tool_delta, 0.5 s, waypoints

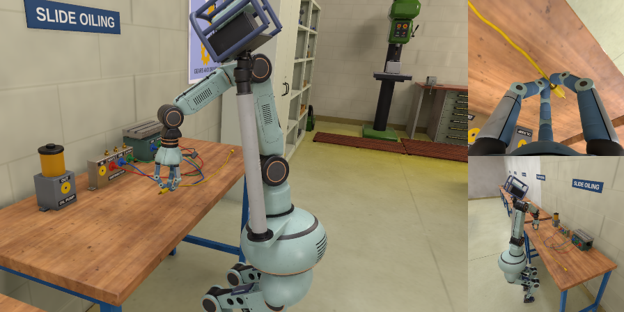R -207 489 1086, -3 100 -4, -18 -4 -98, 2, tips 0 -2 145, 15 7 145, -9 3 145. Base. Camera 575, 2 32 95, 100 -5 0

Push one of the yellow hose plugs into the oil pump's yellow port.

R434530485499496540498t500507496i491496496m510496495 B500500500
